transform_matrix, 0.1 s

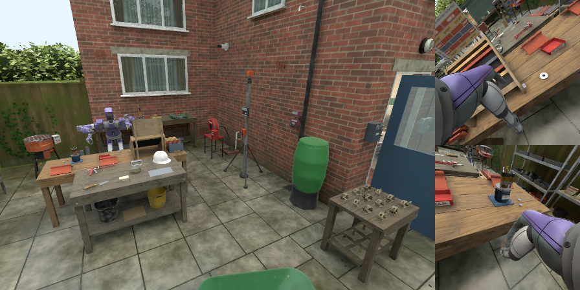R 488 -337 895, 22 22 -95, 71 -71 0, 11, tips 15 28 124, 15 64 125, 7 45 63, -10 43 55. L 498 254 1099, 0 0 -100, -100 0 0, 72, tips 15 12 123, 15 -106 124, 6 -44 74, -10 -40 66. Base. Camera 4395 163 2097, -85 40 -34, 42 91 1
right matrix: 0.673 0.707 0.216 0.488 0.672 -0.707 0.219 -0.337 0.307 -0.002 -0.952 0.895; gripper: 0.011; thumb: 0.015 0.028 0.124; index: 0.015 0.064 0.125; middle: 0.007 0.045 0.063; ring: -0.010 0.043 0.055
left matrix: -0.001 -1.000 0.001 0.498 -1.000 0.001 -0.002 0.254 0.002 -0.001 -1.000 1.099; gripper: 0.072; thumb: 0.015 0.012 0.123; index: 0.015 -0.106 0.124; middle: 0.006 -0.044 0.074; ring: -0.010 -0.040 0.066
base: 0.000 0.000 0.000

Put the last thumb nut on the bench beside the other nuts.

right matrix: 0.674 0.707 0.215 0.489 0.672 -0.707 0.220 -0.338 0.307 -0.004 -0.952 0.894; gripper: 0.000; thumb: 0.016 0.039 0.121; index: 0.017 0.052 0.122; ring: -0.010 0.043 0.056
left matrix: -0.001 -1.000 0.000 0.499 -1.000 0.001 -0.001 0.253 0.001 0.000 -1.000 1.099; index: 0.016 -0.106 0.124
base: 0.008 -0.008 0.000
